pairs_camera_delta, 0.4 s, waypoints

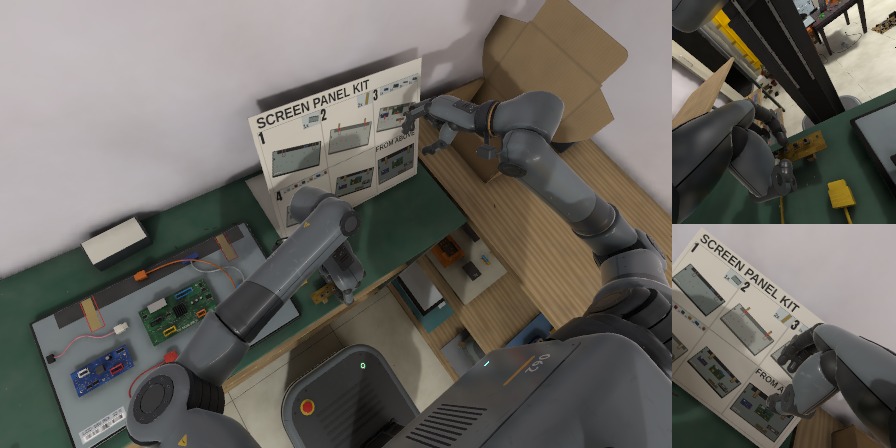R 175 -182 712, -37 33 87, -61 -79 4, 42, tips 16 18 124, 26 76 124, 6 76 125, -13 41 66. L -2 138 739, -15 46 88, -73 -65 21, 9, tips 17 -28 108, 25 -61 109, 6 -44 68, -13 -41 60. Base. Camera 733, 18 -42 -89

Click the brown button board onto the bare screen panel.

R: position x=-1 y=+0 z=+0 grip=-1 thumb thumb_x=+0 thumb_y=-1 thumb_z=-1 index index_x=+0 index_y=-1 index_z=+1 middle middle_x=+0 middle_y=+0 middle_z=+0 ring ring_x=+0 ring_y=+0 ring_z=+0 | L: position x=+5 y=-19 z=-44 rotation rx=-0.2 ry=-0.5 rz=-0.3 grip=-9 thumb thumb_x=+1 thumb_y=-10 thumb_z=-4 index index_x=-1 index_y=+11 index_z=-6 middle middle_x=+0 middle_y=+0 middle_z=-4 ring ring_x=+0 ring_y=-1 ring_z=-3 | base forward=+0 left=+0 turn_left=+0.0
